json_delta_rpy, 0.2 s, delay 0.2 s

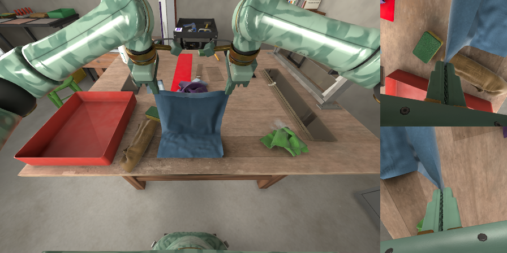R 566 -131 233, 25 -1 -97, 97 1 25, 2. L 565 119 236, 26 0 -96, -96 0 -26, 2. Base. Head 0 50. Camera 185 0 493, 64 0 -77, 0 -100 0

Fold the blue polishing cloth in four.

{"right": {"position": {"x": 17.6, "y": 0.3, "z": -15.9}, "grip": 0.00}, "left": {"position": {"x": 17.0, "y": -0.4, "z": -15.6}, "grip": 0.00}}
